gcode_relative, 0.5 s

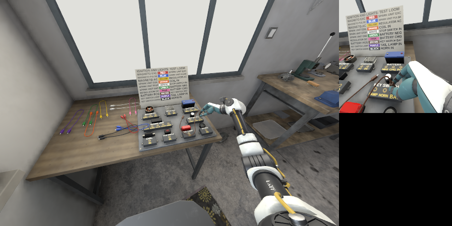R 596 -378 73, 11 68 -72, 99 -17 0, 1, tips 17 35 125, 16 57 126, 7 45 62, -10 43 55, -22 42 50. Base. Camera 98 -11 594, 72 -20 -67, -25 -97 2

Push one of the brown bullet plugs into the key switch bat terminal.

G91 G1 X1.5 Y-2.1 Z-5.5 A0.0 B0.0 C0.0 S0.0
M100 (thumb) -1.6 -2.6 2.1
M100 (index) -0.1 2.4 1.1
